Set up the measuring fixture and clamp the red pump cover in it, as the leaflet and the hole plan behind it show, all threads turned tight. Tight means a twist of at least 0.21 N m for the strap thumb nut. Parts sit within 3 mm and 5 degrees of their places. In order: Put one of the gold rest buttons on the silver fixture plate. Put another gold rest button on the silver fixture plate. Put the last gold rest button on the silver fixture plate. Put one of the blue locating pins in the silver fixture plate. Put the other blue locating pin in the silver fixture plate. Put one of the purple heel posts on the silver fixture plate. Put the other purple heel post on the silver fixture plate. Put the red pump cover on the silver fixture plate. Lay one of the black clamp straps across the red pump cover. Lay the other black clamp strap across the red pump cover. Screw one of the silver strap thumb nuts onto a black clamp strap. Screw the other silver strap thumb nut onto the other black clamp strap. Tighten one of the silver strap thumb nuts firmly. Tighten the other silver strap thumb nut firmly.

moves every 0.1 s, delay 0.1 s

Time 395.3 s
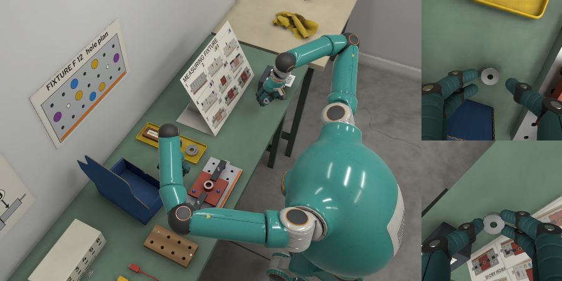C552 R551783523482597514412491453021t500481645i512519646m488519646e627736552 L462806451500600499596500473037t500527645i512473647m488474647e476755378

R471498459500481502500e441513506
R471499458500481501500e439509500
R471499458500481500500e439507495
R470500458500481500500
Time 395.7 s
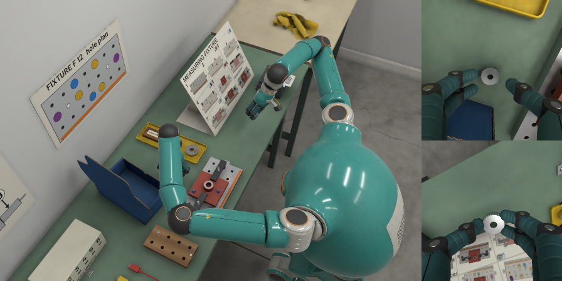C552 R536782502477597508432490427021t500481645i512519646m488519646e594742555 L462806451500600500596500473037t500527645i512473647m488474647e476755378

R470501458500481499500
R470500458500482498500
R471500459500482497500
R472500460500482495500
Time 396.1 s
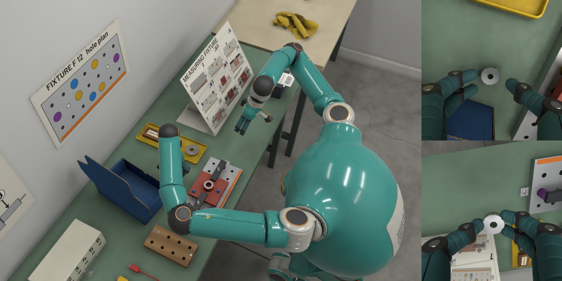C552 R525782486478598503451492413021t500481645i512519646m488519646e575745549 L462806451500600500596500473037t500527645i512473647m488474647e476755378

R472501461500482493500
R473502462500483492500e460494466
R473503462501484491500e464487463
R472505461501485491500e465492460
